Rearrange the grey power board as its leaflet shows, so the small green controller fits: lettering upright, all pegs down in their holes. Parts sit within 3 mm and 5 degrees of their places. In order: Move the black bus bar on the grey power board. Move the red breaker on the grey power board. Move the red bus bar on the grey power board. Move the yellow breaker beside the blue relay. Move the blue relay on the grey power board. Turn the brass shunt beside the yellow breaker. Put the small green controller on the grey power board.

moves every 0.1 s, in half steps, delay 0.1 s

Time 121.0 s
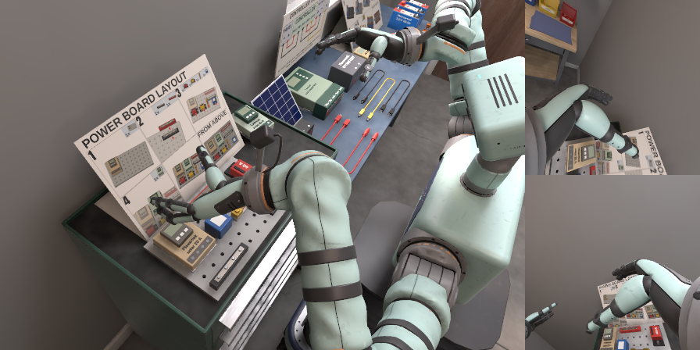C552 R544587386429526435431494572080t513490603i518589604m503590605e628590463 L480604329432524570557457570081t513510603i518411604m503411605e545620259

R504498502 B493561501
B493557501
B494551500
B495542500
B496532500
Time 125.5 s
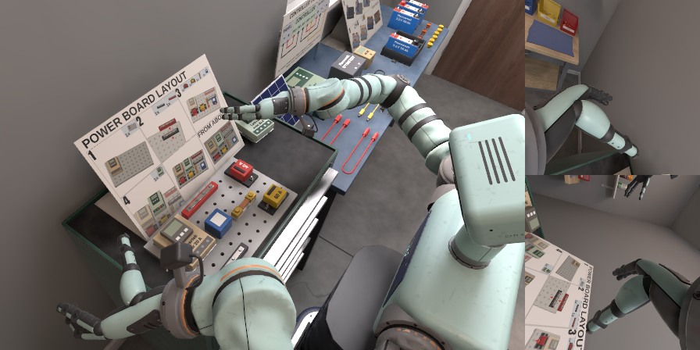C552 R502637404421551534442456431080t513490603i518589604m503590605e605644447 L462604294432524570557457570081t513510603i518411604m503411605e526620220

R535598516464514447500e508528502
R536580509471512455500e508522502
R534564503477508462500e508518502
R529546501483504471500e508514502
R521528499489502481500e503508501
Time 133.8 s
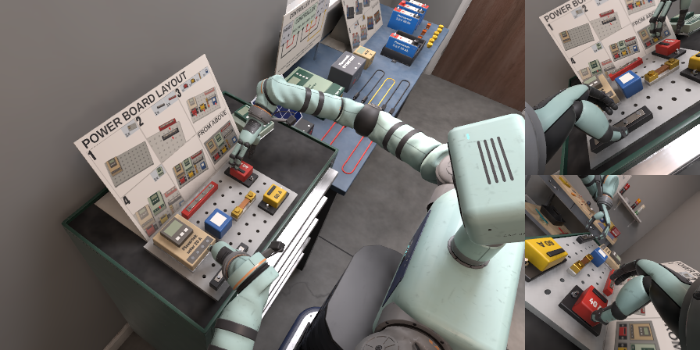C552 R506685412484595474448469420061t513502605i518576605m503576605e594665440 L502690342519594529584500446033t512484604i518438605m504437605e500661244

R500534500499500503500 L502524499
R502532499t500502500i500497500m500497500 L502522499500500500500t501497500i500502500m500503500
R503524498t500508500i500491500m500492500 L502520499t501492500i500508500m500508500
R503518501t500511500i500488500m500488500 L503516498t500488500i500511500m500512500
R502508499t500511500i500488500m500488500 Lt500489500i500511500m500511500
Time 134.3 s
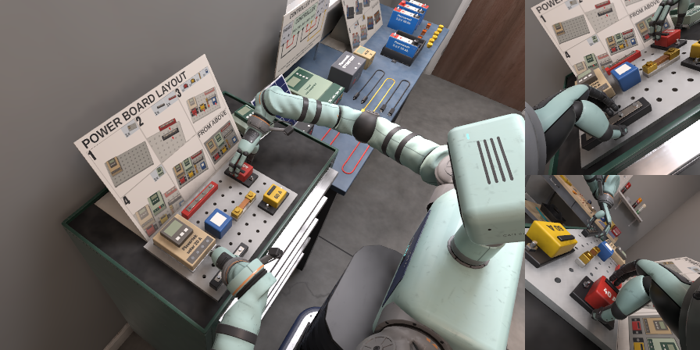C552 R506693412483595474448468420052t513506605i518571605m504571605e594670439 L502697342519594529584500445024t513479604i518442605m504442605e501666243

Rt500506500i500491500m500488500 L503500501t500500499i500500499m500499500
Rt500502500i500499500m500500499 Lt501496498i500501498m500499498
R503500501t501508499i500498499m500501499 Lt501491497i500503498m500500498
Rt501513499i500496499m500500499
Rt501511499m500498499 Lt500491498i499506499m500503499
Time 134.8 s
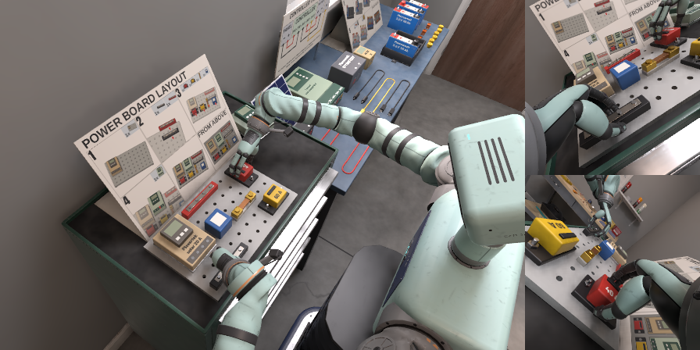C552 R506694412483595474448469420045t513509605i518567605m503567605e594670438 L502697342519594529584500445018t513476604i518445605m503444605e502667243

Rt501511499i500491499m500494499 Lm500504499
hold
R502496499 L502494499
R502484499 L502482499
R504472500500502500500 L501466502
R513460502500506500500 L504450514
R522456506500512500500 L507442531
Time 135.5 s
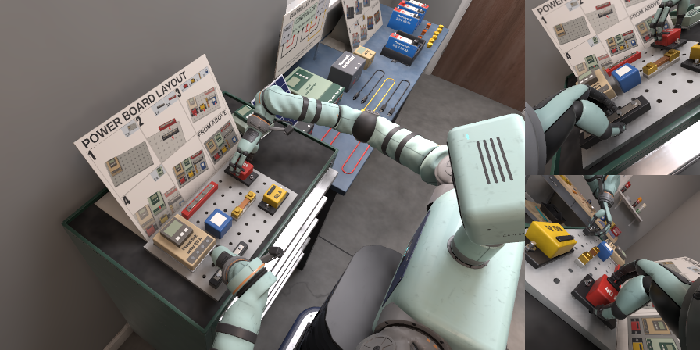C552 R506692412483595474448469421044t513509605i518566605m503566605e595669439 L501694342519594529584500445018t512476604i517445605m503445605e501664244

R538460512500522500500 L512448563
R552468518500530500500 L515460591
R561478520498534501500 L516472605
R565480519498534501500 L515482607e485510623
R566482517500534500500 L515486607
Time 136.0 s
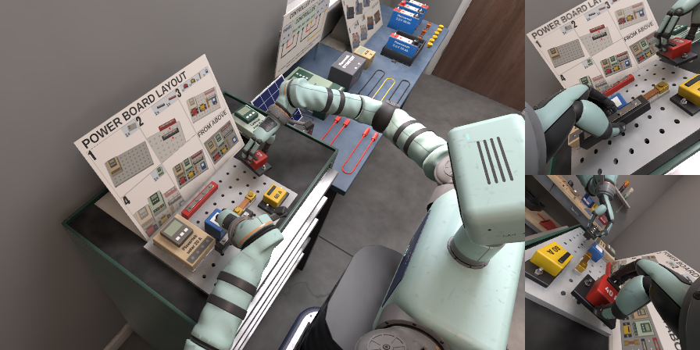C552 R516683415477595479431469435044t513509605i518566605m503566605e611666447 L504683361519594528584500445018t512476604i517445605m503445605e493660267

R565484515499532498500 L515488607
R559486514499530498500 L514496606
R552488513500528500500 L512506602502500499500
R543488509500520500500t500512498i499493499m500497499e553470503 L510528583
R532492507499510498500e533476501 L507546559
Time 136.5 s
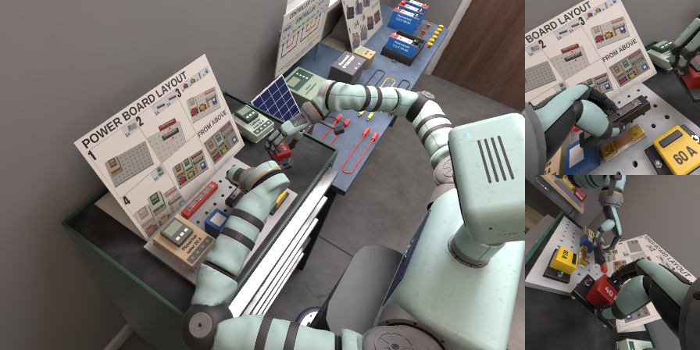C552 R533680420472595487414469459044t513509605i518566605m503566605e634658451 L508682392520594527583499445018t512476604i517445605m503445605e495661298

R516494500499504498500 L502548531
L501540509
L499520498
R501496497
L502498496
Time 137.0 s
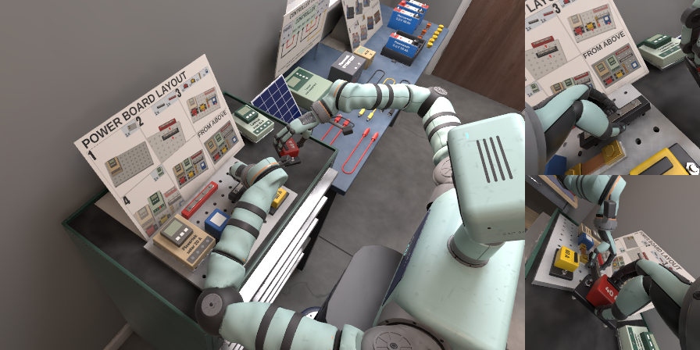C552 R537679421472595488412469464044t513509604i517566605m503566605e639655451 L509693401520594528583499445018t512476604i517445605m503445605e499668305

hold
hold
hold
R499496494
L499498494
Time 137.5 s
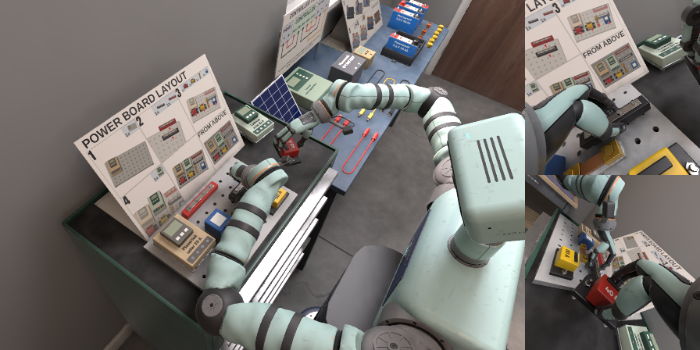C552 R537679422472595488412469463044t513509604i517566605m503566605e640655451 L509693401519594528583499445018t512476604i517445605m503445605e499668305

hold
hold
hold
L501500497501500502500
L501504497
L501506497499500503500
